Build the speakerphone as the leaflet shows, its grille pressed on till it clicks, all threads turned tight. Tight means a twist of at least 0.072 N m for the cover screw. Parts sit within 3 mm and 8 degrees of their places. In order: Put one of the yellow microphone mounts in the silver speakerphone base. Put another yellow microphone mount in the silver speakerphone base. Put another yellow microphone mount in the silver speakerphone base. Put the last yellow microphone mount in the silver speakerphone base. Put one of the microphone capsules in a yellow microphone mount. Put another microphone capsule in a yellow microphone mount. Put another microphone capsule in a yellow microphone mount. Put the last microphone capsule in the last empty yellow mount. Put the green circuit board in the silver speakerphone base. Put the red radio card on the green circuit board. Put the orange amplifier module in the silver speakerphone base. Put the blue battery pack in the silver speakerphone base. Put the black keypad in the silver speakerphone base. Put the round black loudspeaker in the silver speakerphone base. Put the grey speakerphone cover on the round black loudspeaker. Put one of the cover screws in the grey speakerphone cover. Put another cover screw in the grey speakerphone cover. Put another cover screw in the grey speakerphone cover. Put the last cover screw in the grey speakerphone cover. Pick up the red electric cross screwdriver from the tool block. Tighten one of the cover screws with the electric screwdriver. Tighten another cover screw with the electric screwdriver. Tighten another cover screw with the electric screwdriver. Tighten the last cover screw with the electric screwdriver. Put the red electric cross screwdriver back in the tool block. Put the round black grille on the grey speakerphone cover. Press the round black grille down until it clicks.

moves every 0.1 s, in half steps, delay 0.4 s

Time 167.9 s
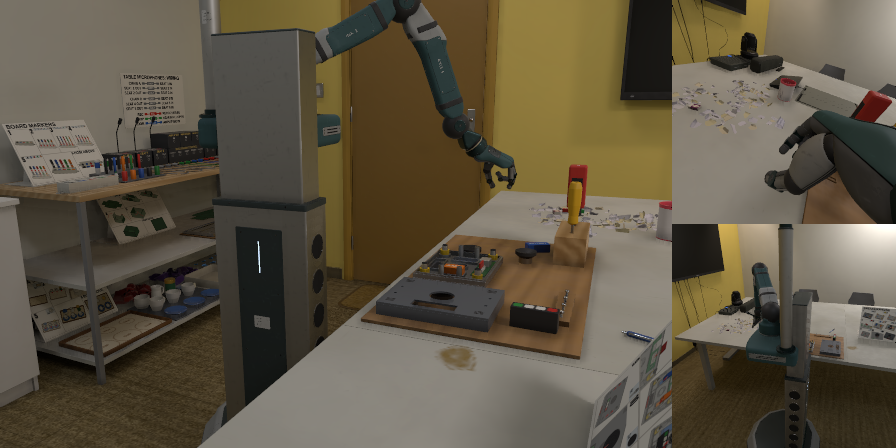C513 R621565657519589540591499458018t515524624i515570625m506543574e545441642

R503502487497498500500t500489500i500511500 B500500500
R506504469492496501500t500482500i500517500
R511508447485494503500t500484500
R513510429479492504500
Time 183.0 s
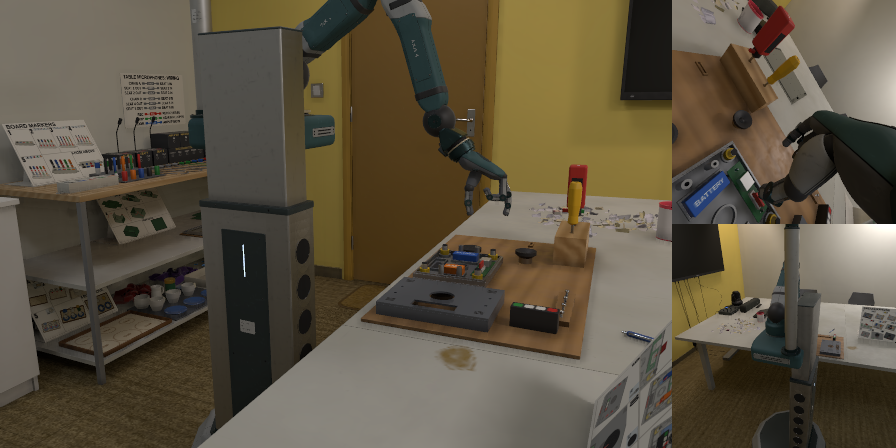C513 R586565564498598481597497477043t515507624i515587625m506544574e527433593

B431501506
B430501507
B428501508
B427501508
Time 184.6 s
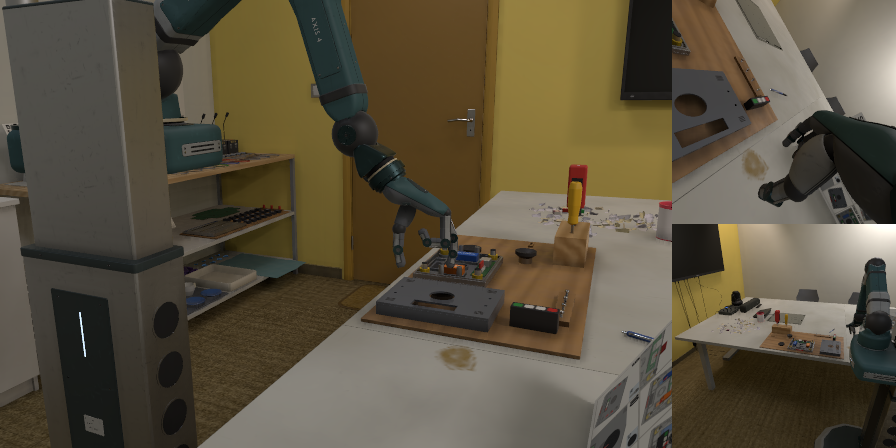C513 R534565466499598481598497482043t515507624i515587625m506544574e474433491

B464500503
B470500503
B476500502
B481500501
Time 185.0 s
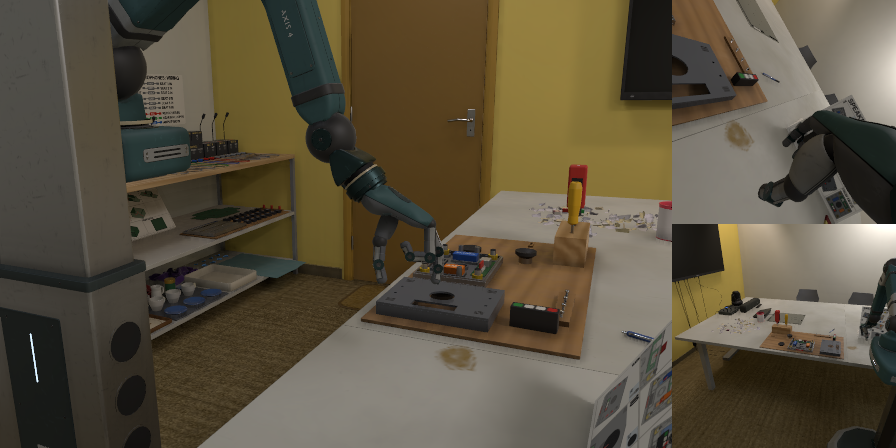C513 R525565447500598481599497484043t515507624i515587625m506544574e464433471

B487500501
B494500500
hold
hold
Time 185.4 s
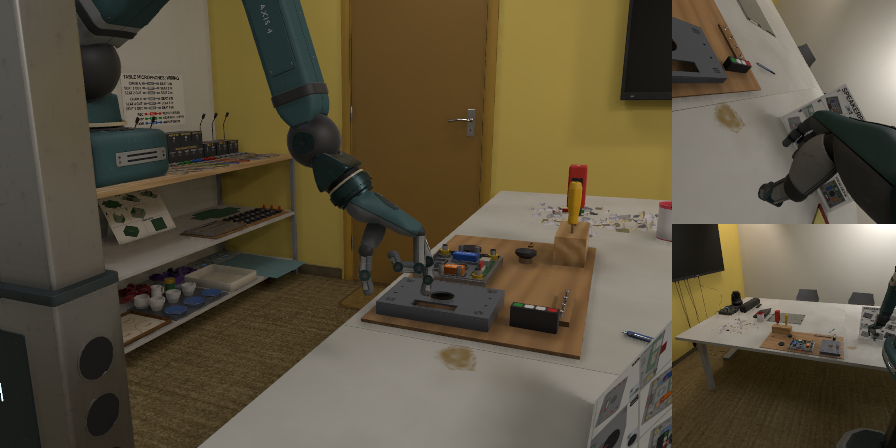C513 R520565436500598481599497485043t515507624i515587625m506544574e459433459

hold
hold
R513502510503502500500t500487500i500512500 B500500500
R529504521505502497500t500486500i500514500
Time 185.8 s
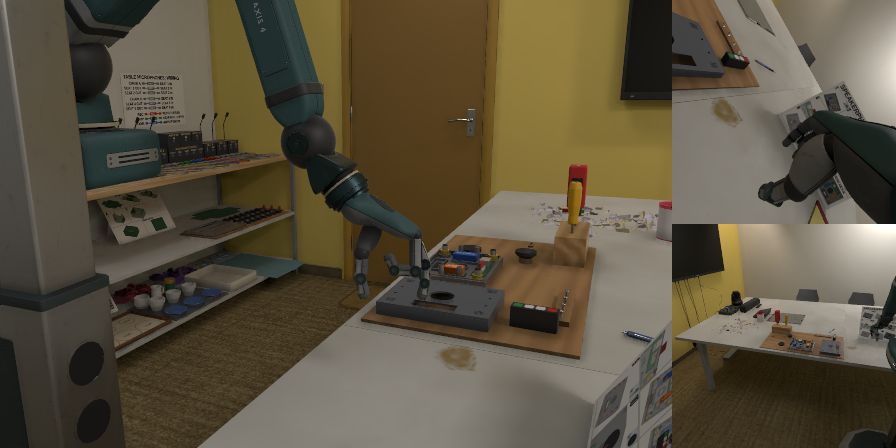C513 R519565433500598481599497485043t515507624i515587625m506544574e457433456

R549506531509504495500
R566508542515508494500
R577510551517510491500
R581510556519510492500
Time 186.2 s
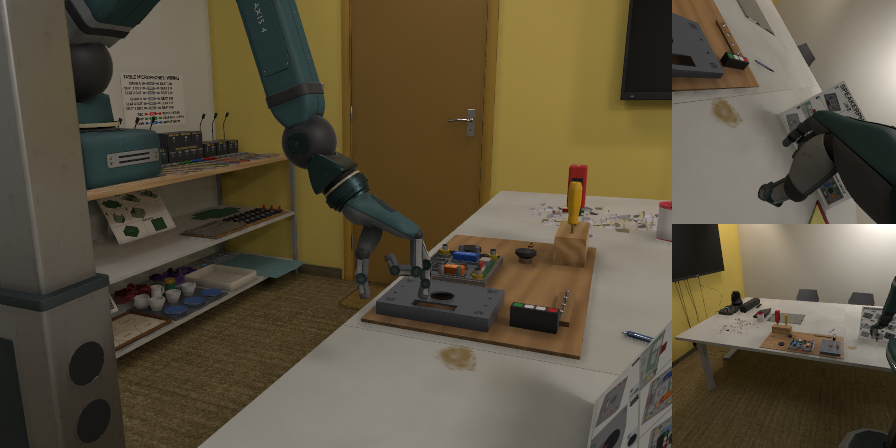C513 R520565434500598482599497484047t515504625i515590626m506544574e458433457

R584510559519510492500
R585510557519512492500
R585512557519512492500
R584512559519512492500
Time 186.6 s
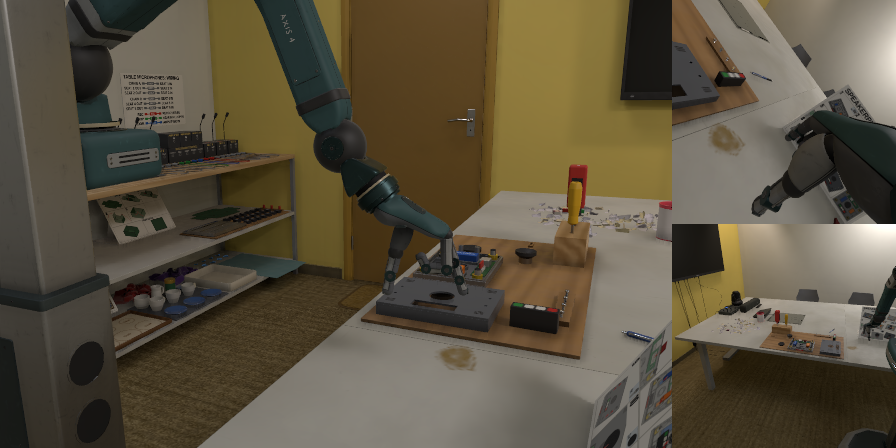C513 R533567442504600492598494479064t515493624i515601625m506544574e463438461

R584510559521514493500
R583512556521514493500
R582516555521514493500
R579518555521514493500
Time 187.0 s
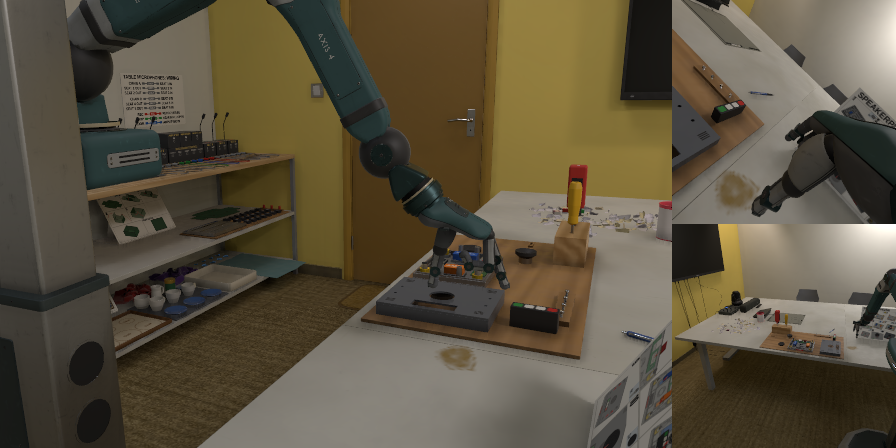C513 R552570455509599507595494470064t515493624i515601625m506544574e470447467

R571524549518512494500
R560530540514510496500
R543536526511508496500
R525538517
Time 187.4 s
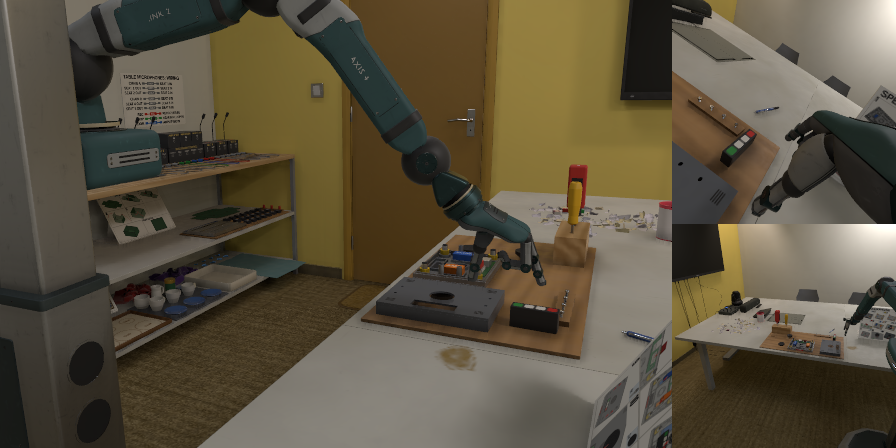C513 R571573468514597521591496459064t515493624i515601625m506544574e476460472

R511530509502502497500
R504520501
R501510498
hold
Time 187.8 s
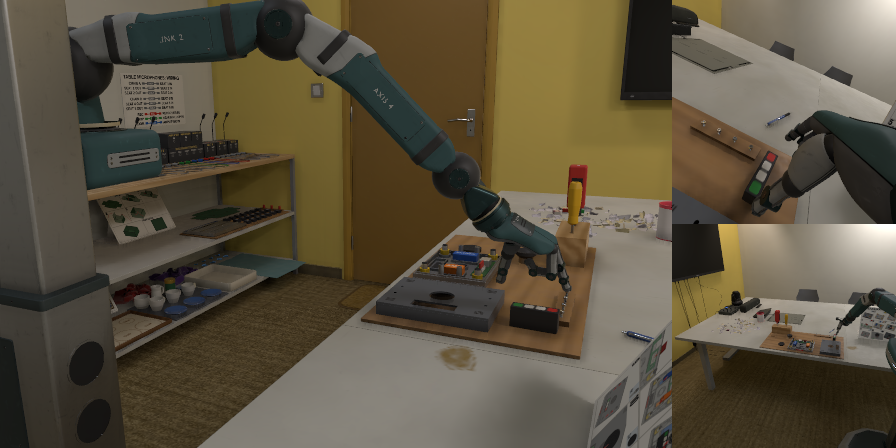C513 R584579477518593531588499452064t515493624i515601625m506544574e480475476

hold
R499512502
R499524502499500502500
R499530502
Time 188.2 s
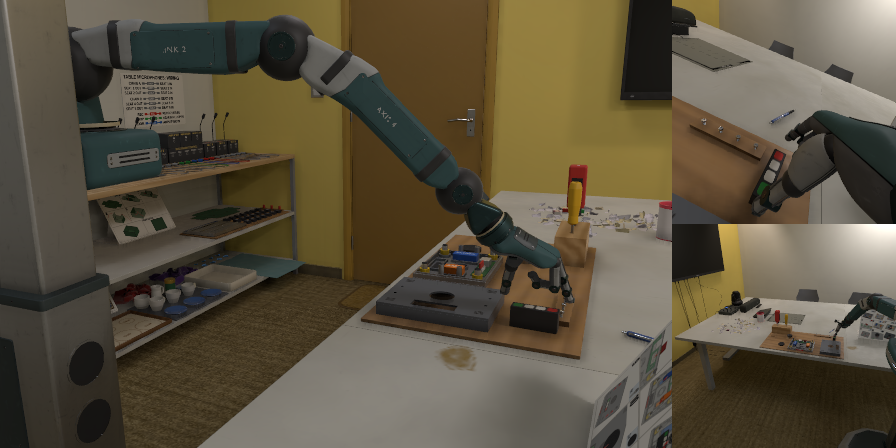C513 R586584478520593532587498451064t515493624i515601625m506544574e480481477

R500530500500500500500
R500522500
R500514500
R500508500
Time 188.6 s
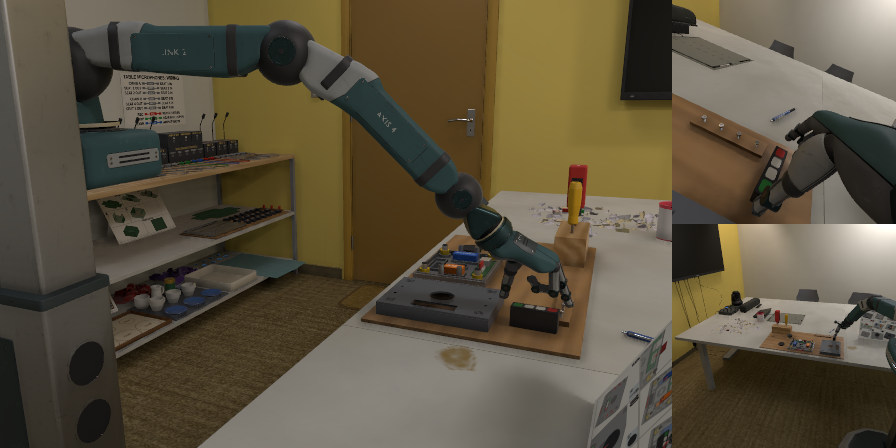C513 R586587479519593532587498451064t515493624i515601625m506544574e481484477

hold
hold
hold
Rt500505500i500497500
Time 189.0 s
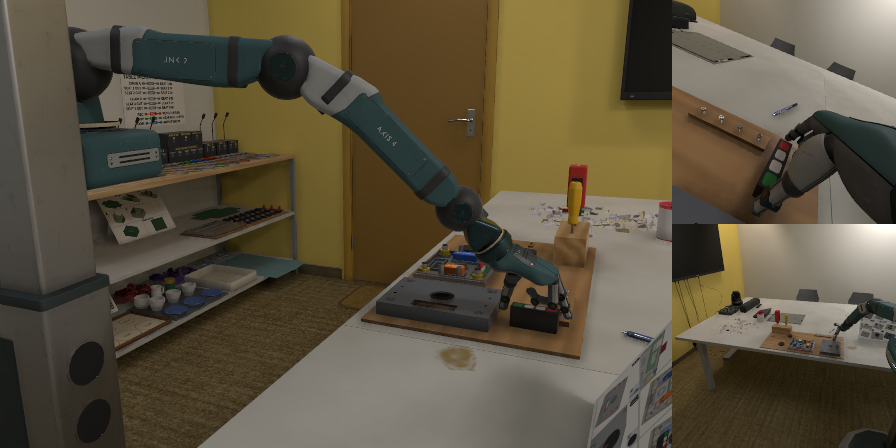C513 R586592479519593532587499451064t515493624i515601625m506544574e481489477

hold
Ri500496500
Rt500504500i500496500
Rt500504500i500496500
Rt500504500i500496500
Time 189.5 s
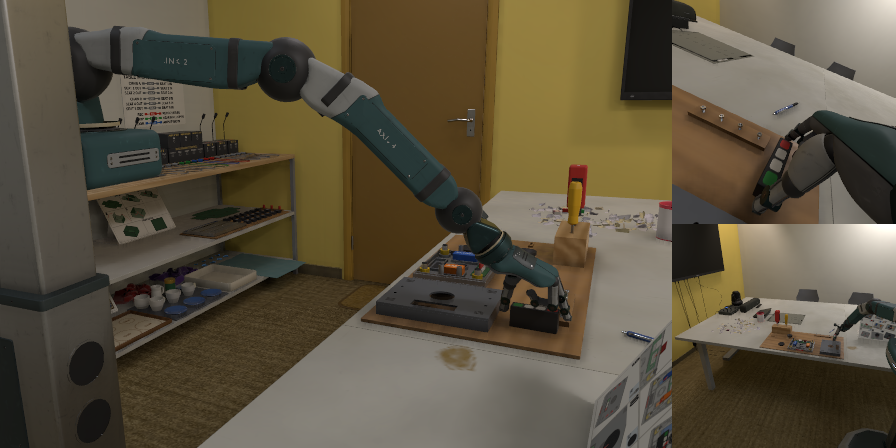C513 R586592479519593532587498451060t515496625i515598626m506544574e480489477

Rt500504500i500496500
hold
Rt501511501i501489501m500500498
Rt501519501i501482501m500500497
R499490502t501521500i501480500m500500497
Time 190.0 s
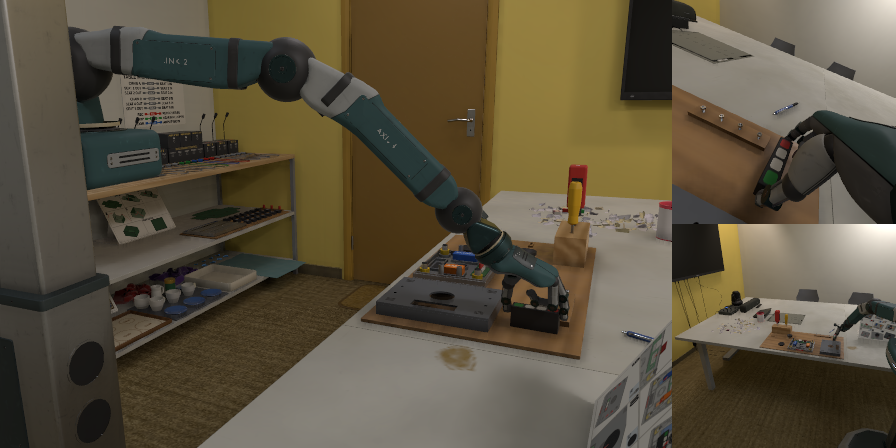C513 R586592479519593532587499451053t515500624i515593626m506544574e480489477

R496476502t501521500i501479500m500500497
R484462510500498500500m500500497
R464450525500496500500m500500497
R447444537500494500500t500521499m500500497
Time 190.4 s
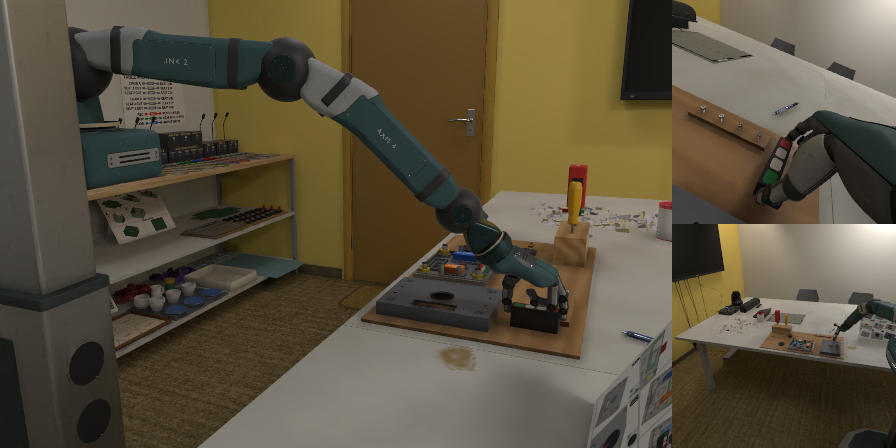C513 R586592479519593532587499451050t515502625i515592626m506544572e480489477

R433446546499492502500
R426452551500492503500m500500497
R427454554500492503500
R425456556500490500500m500500497
